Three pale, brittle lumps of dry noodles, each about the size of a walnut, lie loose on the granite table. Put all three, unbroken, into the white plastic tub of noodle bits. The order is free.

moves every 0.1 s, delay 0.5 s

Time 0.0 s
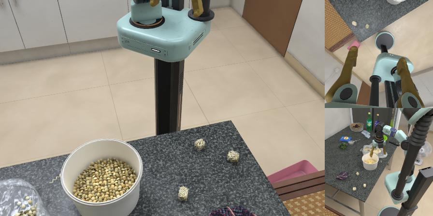C543 R510581423500600500413500549100e495539469

hold
R500503500
R500509500e500509500
R500517500e500518500
R500524500e500522501
R500525500e499521502
R499523501e500521501
R499520501e500522500
R500515500e501523498
R500508500e501514498
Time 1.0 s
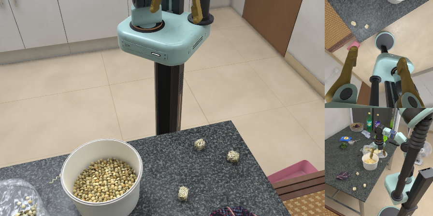C543 R510587423500600500413500549100e495543469

R500502500
hold
hold
hold
R503511497500500500460
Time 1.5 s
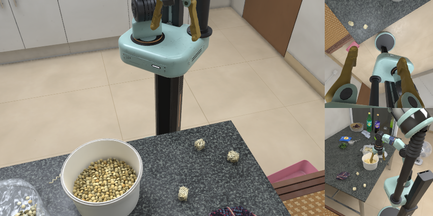C543 R510597423500600500413500549100e495555469

R506524494500501500460
R510535491500501500460
R513543488500501500500
R513547487500501500466
R513547488499501499500
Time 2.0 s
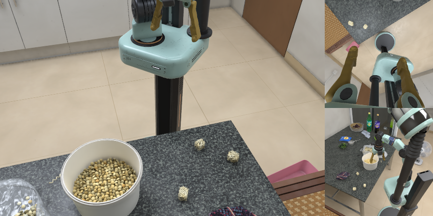C543 R510598423500600500413500549100e495556469

R513547488499501499500
R514547487499501499500
R514547487499502499500
R514547487
R513547487499501500500
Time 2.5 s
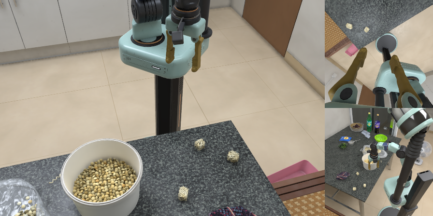C543 R516619418499600501414499550060e497557465

R513547487499501500500
R513547487
R513547488499501499500
R511540490
R508530492499501499500
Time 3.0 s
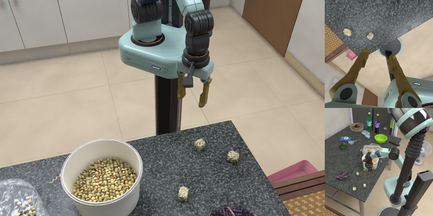C543 R524645411500600501415499553049e503564454

R504517495
hold
hold
hold
R501511500
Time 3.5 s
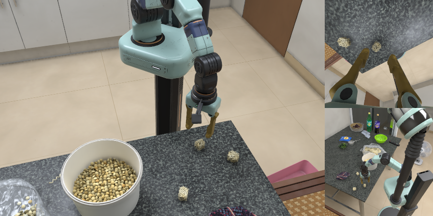C543 R530668405499600501416499554049e511579443

R501521501500499500500
R500523501500498500500
R500520500
R500515500500499500500
R500510500500498500500
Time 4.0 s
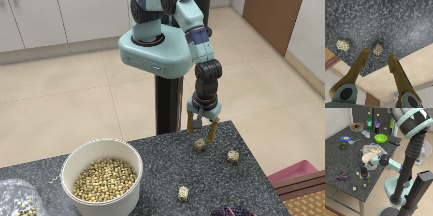C543 R531672405500600500416500554049e512582441

R500505500
hold
hold
hold
R500500500500500500474
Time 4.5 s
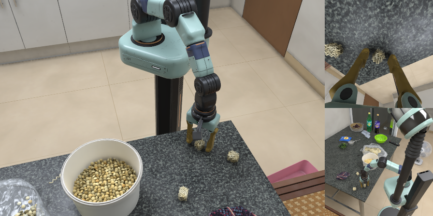C543 R531682405500600500415500552049e513589438

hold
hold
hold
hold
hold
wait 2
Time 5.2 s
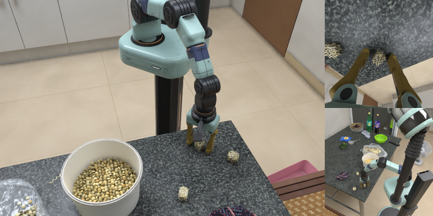C543 R531683405500600500414500551049e514590438

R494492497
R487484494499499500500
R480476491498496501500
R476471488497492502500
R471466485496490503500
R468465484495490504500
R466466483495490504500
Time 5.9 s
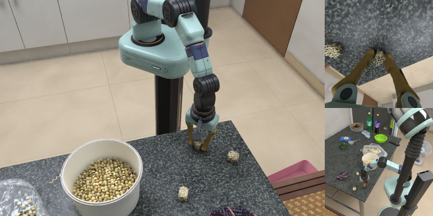C543 R530681404500600500414500551025e513589438

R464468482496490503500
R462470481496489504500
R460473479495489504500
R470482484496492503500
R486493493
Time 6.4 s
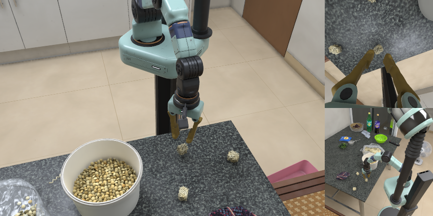C543 R515664396497600493407500538024e505578441

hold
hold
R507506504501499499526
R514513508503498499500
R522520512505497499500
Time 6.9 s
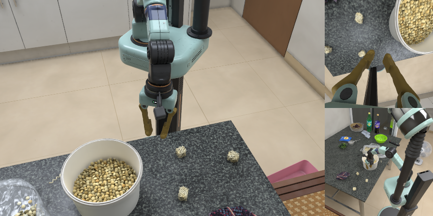C543 R498651387495599485402498522023e495573443

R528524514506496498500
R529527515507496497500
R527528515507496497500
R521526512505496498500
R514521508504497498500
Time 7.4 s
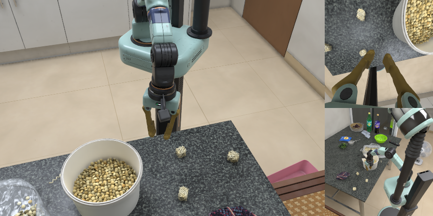C543 R502655390495599487402498520023e496573442

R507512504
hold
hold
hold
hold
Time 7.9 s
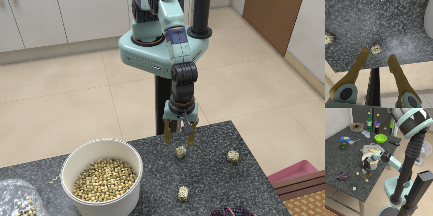C543 R515669397499600498401499512049e503581438

R500511500500499500500
R500521500500498500500
R500523500500498500500
R500520500500498500500
R500515500500498500500
R500510500500498500500
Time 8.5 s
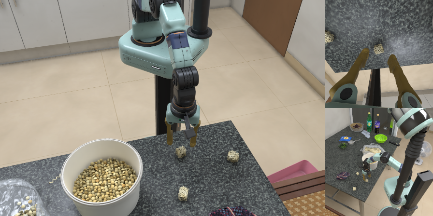C543 R516671397500600500401500512049e504583438

R500505500
R500502500
hold
hold
R500500500500500500478
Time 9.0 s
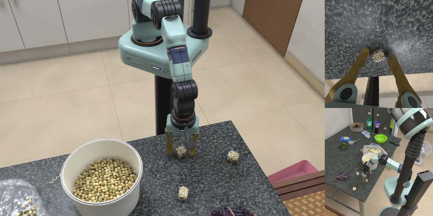C543 R516681397500600500400500508049e505590435

hold
hold
hold
hold
hold
hold
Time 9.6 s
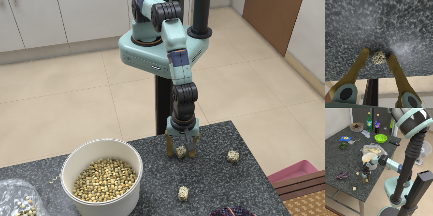C543 R516683397500600500400500507049e505591434

hold
R494491498499499500500
R488481495
R482471491497497501500
R477464488495495502500
R473458487495494502500
R472456486494494503500
R469457484494493503500
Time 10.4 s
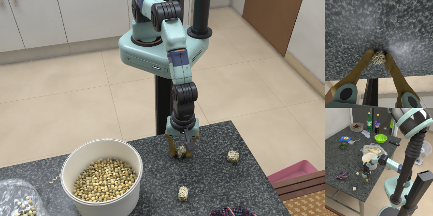C543 R516682397500600500400500507029e504590434

R466460482494493503500
R460468479494493503500
R455477476494493504500
R452489475493494504500
R451501474493494503500
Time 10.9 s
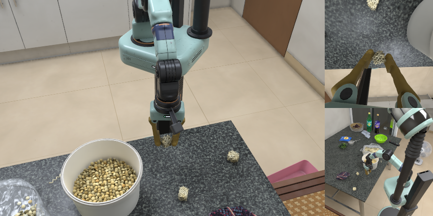C543 R503662391498600491400498498029e497577439

R454515476493493503500
R459527478493493504500
R469535483494494504500
R479538488494495503500
R487533493
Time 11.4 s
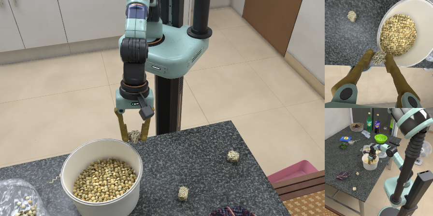C543 R482647379495598479401492486029e487575440

R492525496498498501500
R495517497
R497510498
hold
R500501500
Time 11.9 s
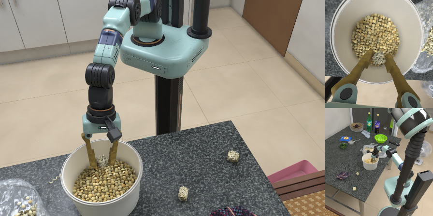C543 R463661369494595469404486476029e478588434

hold
hold
hold
hold
hold
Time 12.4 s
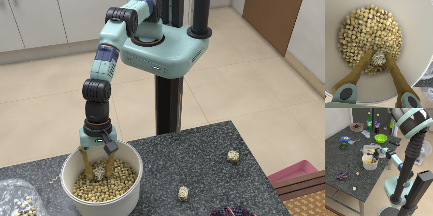C543 R461669368494594467405485475029e476594433

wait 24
R500500500499500500521
hold
hold
hold
hold
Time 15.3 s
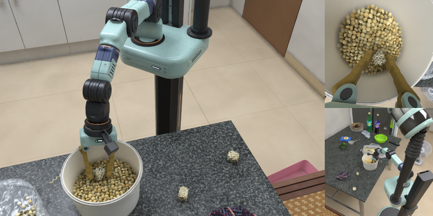C543 R461669368494594467405485475029e476594433

hold
hold
hold
hold
hold
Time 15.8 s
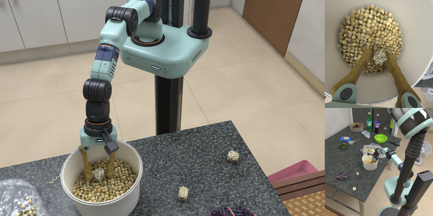C543 R461669368494594466405484475047e476593433

hold
hold
R501488501
R503474501501499500500
R511462503502496500500
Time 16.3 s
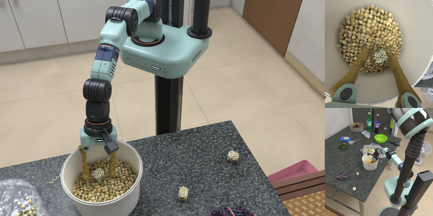C543 R461669368494594466405484475050e476593433

R520457506502494500500
R532461509502492500500
R542469511503492499500
R548479513503492499500
R551486514503492499500
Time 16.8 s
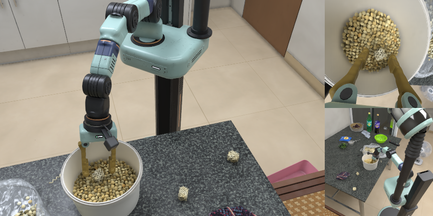C543 R461664368494594466405484474050e477590434

R553493514503491499500
R554497515503491499500
R554501515503491499500
R554505514504492499500
R553509514504492498500
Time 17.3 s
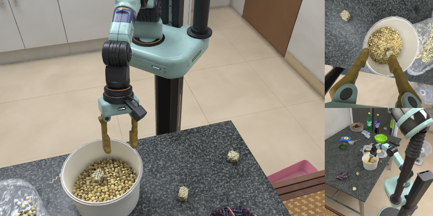C543 R479646373498595469409486461050e485576440

R553512514503491498500
R552516514503491498500
R551520514503492499500
R549524514503492499500
R547527513503491498500
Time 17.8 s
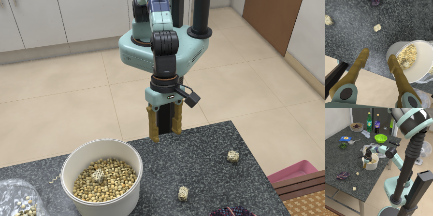C543 R507644381502597475416488447050e497572443

R544531512503491498500
R541534511502492499500
R534531510502493499500
R526525507502495498500
R514515504501497498500
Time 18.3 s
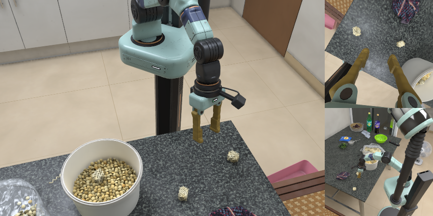C543 R534653388506598480425491435050e510578443

hold
hold
R500500500
R501502500
R501511499
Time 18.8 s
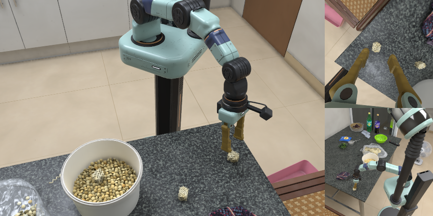C543 R554669393509599486434495425050e520593441

R501521498
R501523498500499500500
R501520498
R500515499
R500511499
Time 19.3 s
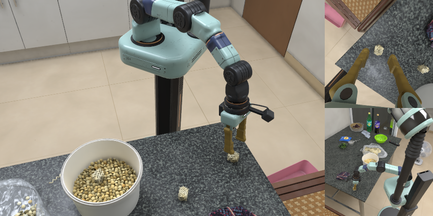C543 R555670394510598486435496424050e521594441

hold
R500501500
R500500500
hold
hold
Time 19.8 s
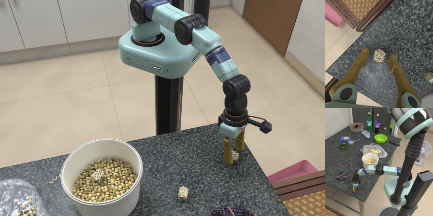C543 R555681393510599486435496424050e522603440

R500500500500500500476
hold
hold
hold
hold
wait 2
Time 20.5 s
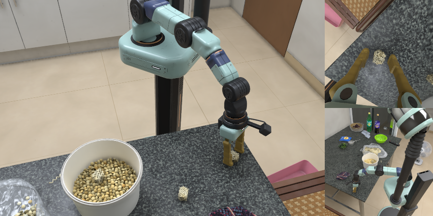C543 R555682393511598486435496424050e522605439

hold
R499500500500500500496
hold
R500500500500500500496
hold
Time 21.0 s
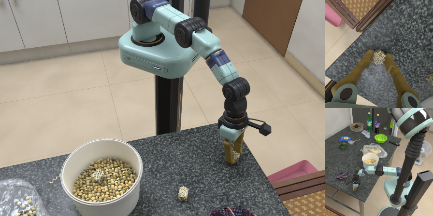C543 R555682393511598486435496424026e522605439

hold
hold
R493492498
R485483495499500501500
R477474492498501501500
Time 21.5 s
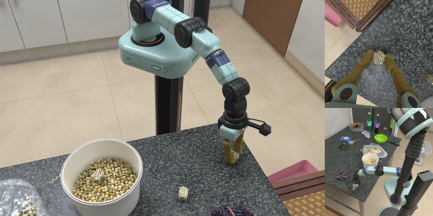C543 R555682393510598486435496424026e522605439

R471468489497502502500
R467463487497503502500
R463462486496503503500
R460463485496503503500
R458465484496503503500
R456468483496503503500
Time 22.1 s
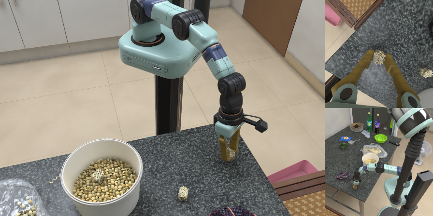C543 R550676391510598484435495424026e519597439

R454472482496503503500
R452476481496503503500
R450480480496503503500
R448487479496503503500
R447493479496504503500
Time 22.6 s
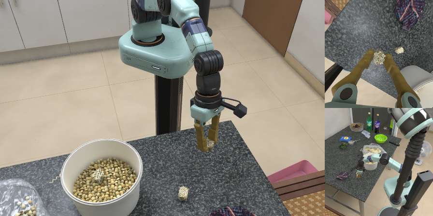C543 R530656383506597477432487428026e508581440

R447500479496504503500
R448507479495503503500
R451518480495503503500
R456527482495503503500
R467535487496503503500
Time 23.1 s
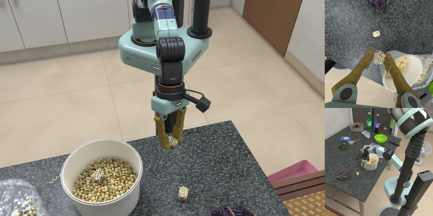C543 R508645374502596471429481432026e497577439

R479538491496503503500
R489533495
R496525498
R499517499
R499511500
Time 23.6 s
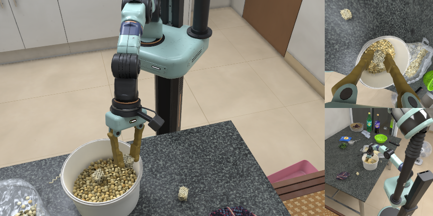C543 R479651362496593464426473439026e485587434

hold
hold
hold
hold
R500500500
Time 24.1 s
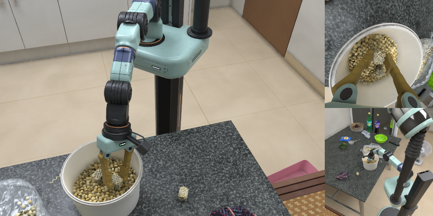C543 R473666359492592460425469442026e483596431

hold
hold
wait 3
R500500500499500500524
hold
hold
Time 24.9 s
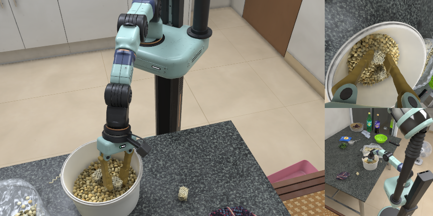C543 R473667359492592460425469442026e483597431

hold
hold
hold
hold
hold
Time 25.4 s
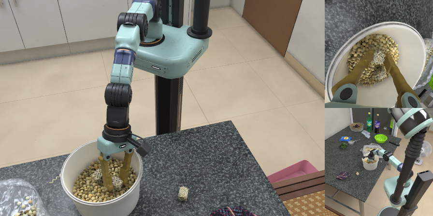C543 R473667359492591460425468442026e483596431

hold
hold
hold
hold
R501487500
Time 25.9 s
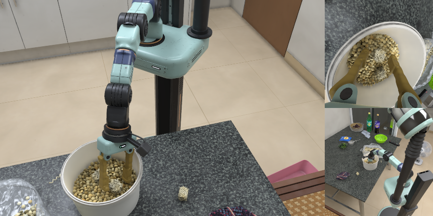C543 R473667359492591460425468442050e483596431

R502473501500502499500
R507461501500505496500
R515454501500507493500
R528459502500508492500
R540470504500509492500
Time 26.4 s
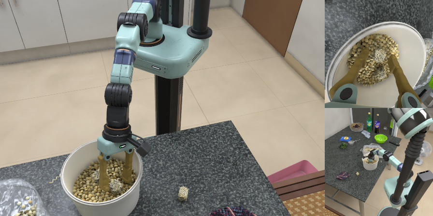C543 R473667359492591460425468442050e483596431

R549487505500509491500
R552503505500509491500
R549520504500509491500
R544532504500509491500
R537541504500509491500
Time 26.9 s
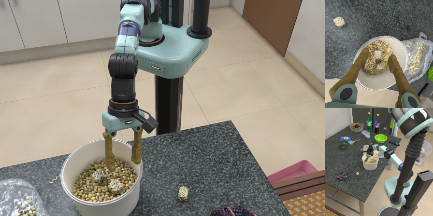C543 R479648360496592460418474449050e486586434

R531544503499509491500
R523540502499507492500
R516532502500505494500
R509519501500503496500
hold
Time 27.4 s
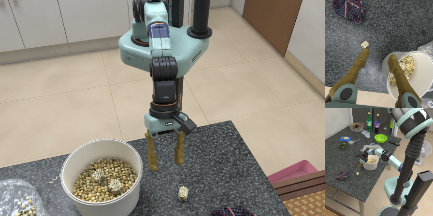C543 R505652363503592460407488465050e496585435

hold
hold
hold
hold
hold
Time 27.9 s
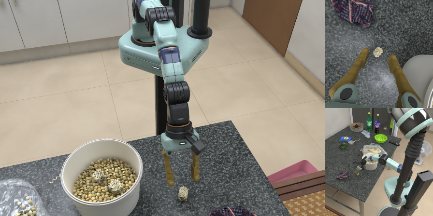C543 R516670363509591459403499476050e501593432

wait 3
R500511498500502499500
R500522496500503499500
R501524495500504498500
R501520495500504498500
R500514497500504498500
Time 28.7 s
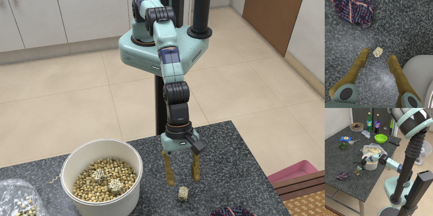C543 R516670364509591459403499476050e501593432

R500510498500504498500
R500505499500502499500
R500502500
hold
hold
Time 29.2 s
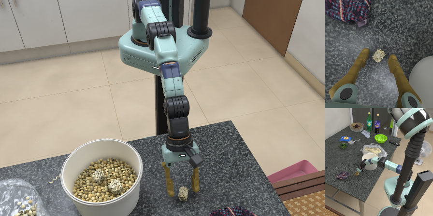C543 R516680361509591459402501482050e501602431

hold
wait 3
R500500500500500500473
hold
hold
hold
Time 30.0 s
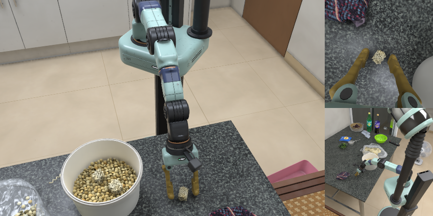C543 R516681361509591458401503484050e501606430

hold
hold
hold
hold
hold
